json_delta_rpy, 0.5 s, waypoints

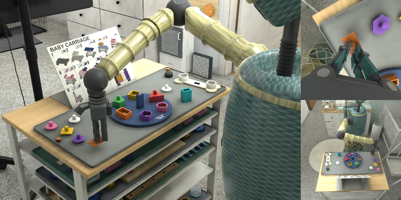R 667 23 68, 0 0 -100, 52 -85 0, 15. Base. Camera -17 1060 871, 37 -80 -47, -91 -41 -2

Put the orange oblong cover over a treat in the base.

{"arm": {"position": {"x": 4.3, "y": -52.1, "z": 29.5}, "rotation": {"roll": 0.0, "pitch": -0.2, "yaw": 19.5}, "grip": 0.00}, "base": {"forward": -0.2, "left": -0.2, "turn_left": 0.0}}
